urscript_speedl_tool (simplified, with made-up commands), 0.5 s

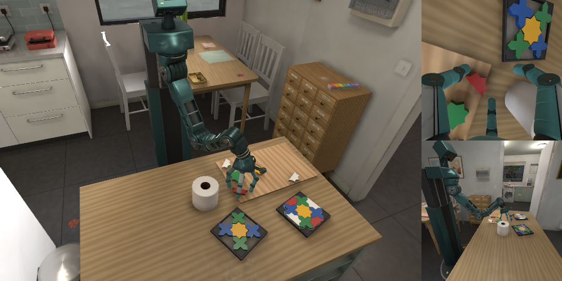R 147 853 709, -10 91 -41, -95 -21 -23, 91, tips 0 -53 152, 46 27 152, -47 27 152. Base. Camera 908, 2 64 77, 100 -3 0

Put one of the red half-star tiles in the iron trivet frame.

speedl(in_tool([-0.024, -0.014, 0.025, -0.01, 0.01, 0.00]), a=5)
rq_move(149)
set_thumb([0.000, 0.034, 0.000])
set_index([-0.028, -0.017, 0.000])
set_middle([0.027, -0.017, 0.000])
set_base([0.000, 0.000, 0.000])
